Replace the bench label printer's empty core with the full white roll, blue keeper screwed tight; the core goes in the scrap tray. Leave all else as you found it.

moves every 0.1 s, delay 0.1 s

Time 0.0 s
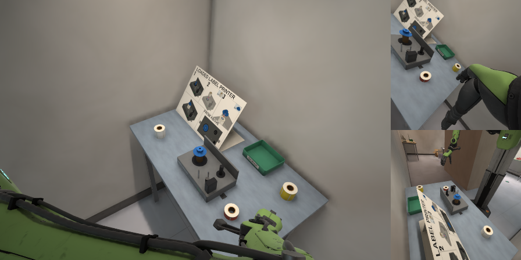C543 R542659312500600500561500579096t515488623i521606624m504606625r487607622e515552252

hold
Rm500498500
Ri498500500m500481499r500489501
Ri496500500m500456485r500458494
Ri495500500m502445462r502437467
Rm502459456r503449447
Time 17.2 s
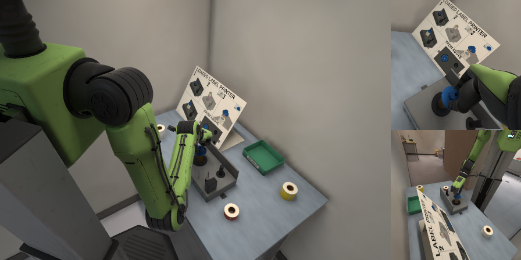C543 R506683415500600500557500582014t515525624i515566625m506544565r490542557e480647322

Rm500501499r500501499
hold
Rt501505499i501495499
Rt500503500i500497500m500500502r500499502
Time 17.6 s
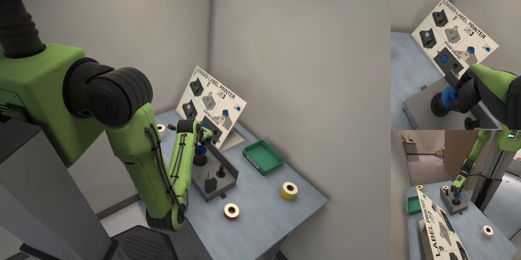C543 R506682415500600500557500582015t515524624i515565625m506545563r490543556e481647322

R499499501m500499503r500499503
R493493505500498500500m500499504r500499503
R486488512500495500500t501505499i501494499r500499502
R476490522500489500500
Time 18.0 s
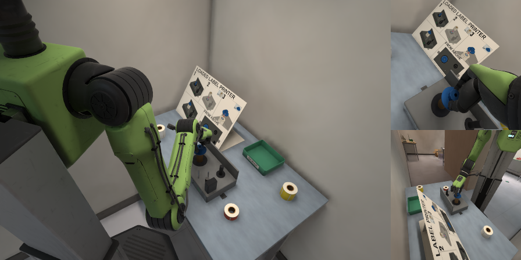C543 R505681415500600500556500583015t515524624i515566626m506544566r490542558e480647323

R468496530500485500500
R463499534500482500500
R462501534500482500500
R464510532500483500500
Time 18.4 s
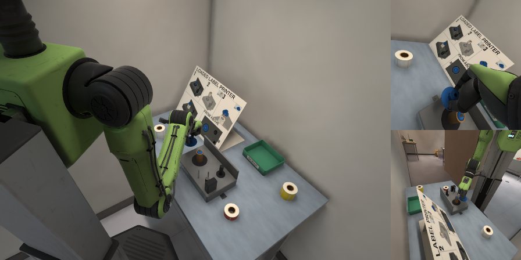C543 R494679426500600500539500592015t516524624i516565626m506544567r490541559e468651335

R467522529501486500500
R476536521501491500500
R485546512500496500500t500506499i500494499r500500501
R493551504t500507499i500493498
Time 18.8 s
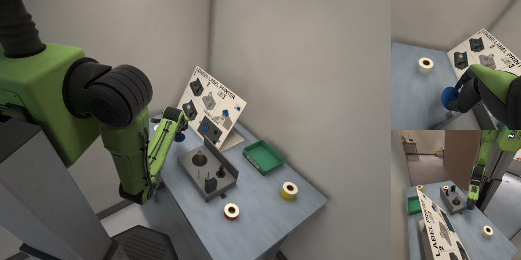C543 R481687438500600500520500598015t516524624i516565626m506544567r490541559e456651345

R497550501t500508499i501492498m500500499r500501499
R499540499t500509498i501491497m500501498r500501498
R500528500501502500500i501490498
R500518500t501510498i501491498m500501498r500501498
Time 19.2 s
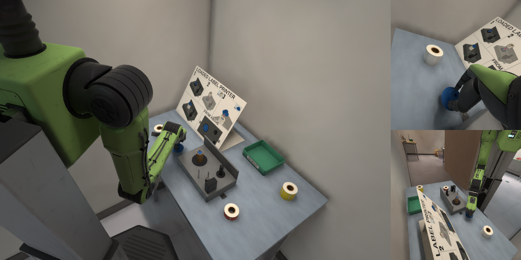C543 R479707439500600499519501598015t515524624i515565625m506544566r490542559e456651345

R500512500t501506499i501494499
Rt500502500i500498499m500499500r500499500
R501501500t500499500i500501500m500499501r500499501
Rt500498500i500502500
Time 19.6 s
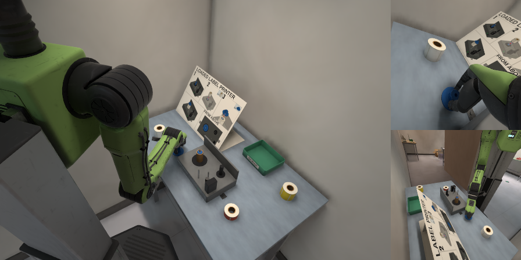C543 R479712439500600500520500598016t515524625i515565626m506544565r490542558e456651346

Rt500497500i500503500
Rt500496500i500504500
Rt500496500i500507500m500500504r500499504
Rt500498500m500500505r500499505
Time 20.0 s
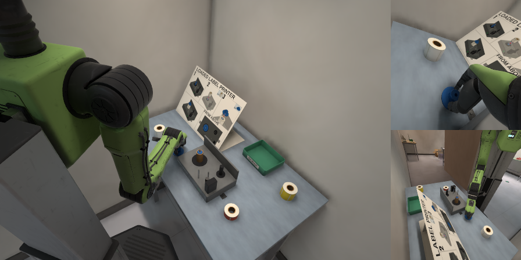C543 R479712439500600500520500598021t515520625i515569626m506544565r490542558e456651345

Rm500500506r500499506
Rm500500505
Rr500500503
hold
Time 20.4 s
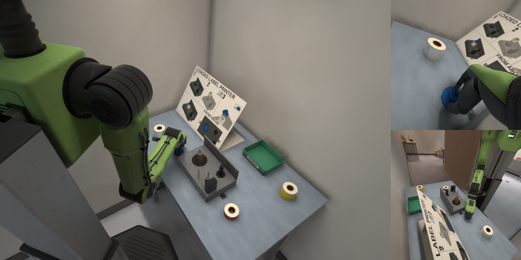C543 R479712439500600500520500598025t515519625i515574626m506544573r490540565e456651345

Rm500500501r500500501
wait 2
R500488500
R500473500500499500500t500498500i500503500
R500458500
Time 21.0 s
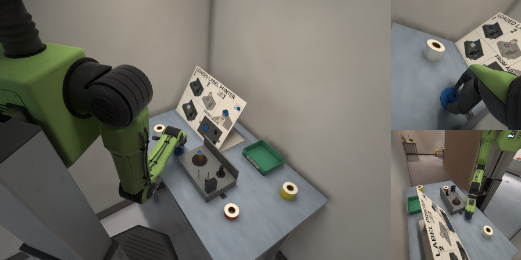C543 R479709439500600500520500598025t515519625i515574626m507544574r490540566e456651345

R500450499499499500500
R504446496499500500500
R510448491500502500500
R520460482500508500500
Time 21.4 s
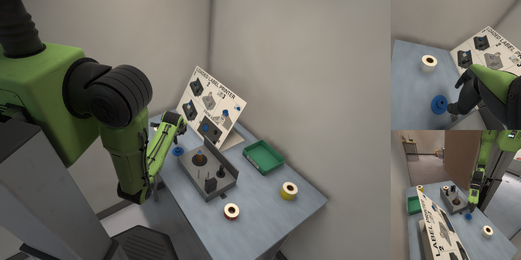C543 R480688438500600500520500598028t515517625i515577626m506544574r490540566e455651345

R530475473499514500500
R536488467499517500500
R539496465500519500500
R539503465500519500500
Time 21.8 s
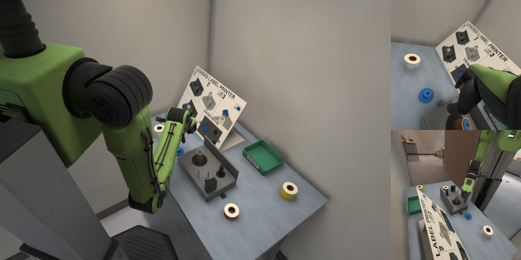C543 R492679426500600500538500592028t515517625i515577626m506544574r490540566e465651337

R537509467500517500500
R526521477500510500500
R515532487
R506531495
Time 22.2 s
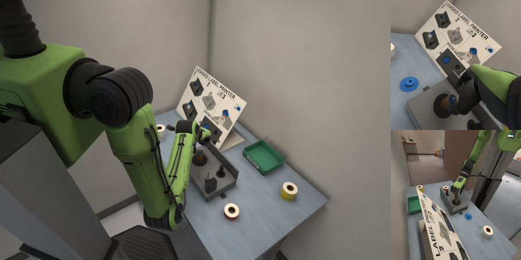C543 R505685415500600500556500583028t515517625i515577626m506544574r490540566e479648323

R502522499500499500500
R500511501
R500504500500499500500
hold
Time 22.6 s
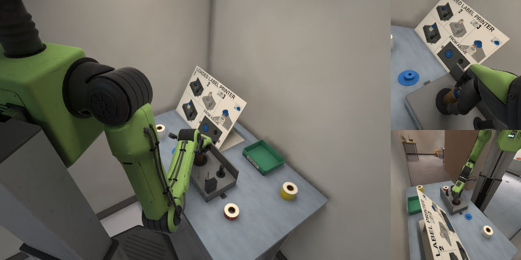C543 R506693415500600500555500583028t515517625i515577626m506544574r490540566e478647321

Rt500505500i500495500
Rt500513500i500487500
Ri500487500
Rt500505499i500494499r500500499
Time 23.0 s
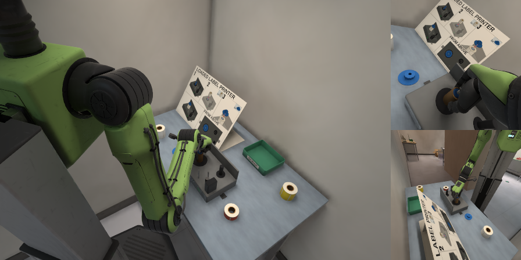C543 R506693415500600500555500584016t515525625i515569626m507544574r490540566e478647321

Rt501508498i501492498m500500497r500500497
Rt501509497i502492497
Rt501510498i501491498m500500497r500500497
Rm500500497r500500497
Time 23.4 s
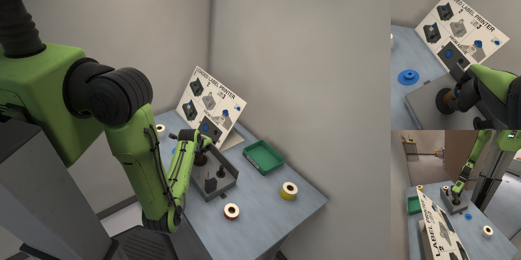C543 R506693415500600500555500584013t515527624i516567625m507544571r490540563e478647321

Rm500500497
Rm500500497r500500497
hold
R500498500m500500497r500501497
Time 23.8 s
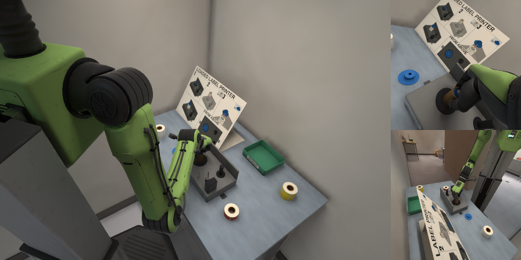C543 R506693415500600500555500584013t515527624i515567626m507544568r490541560e478647321

R500490500500501500500
R500479500500502500500
R500465501500503500500m500500497r500501498
R503456501500505500500
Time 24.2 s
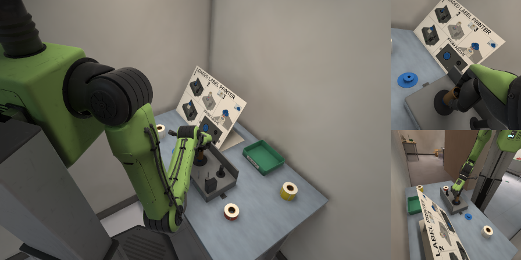C543 R506687414500600500556500583013t515527624i515567626m507544565r490542557e479647321

R513459502500510500500
R525470503499514500500
R536484504499517500500
R541494505500518500500
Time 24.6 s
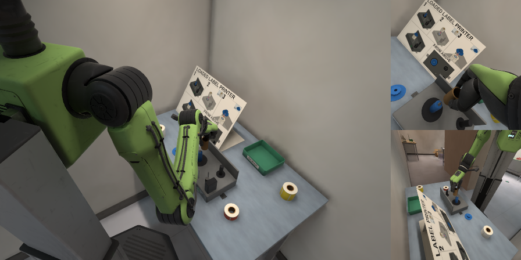C543 R513672415500600500569500573013t515527624i515567626m507544563r490542556e487646326

R543499504500519500500
R543499504500518500500
R543499504500518500500
R544499504500518500500
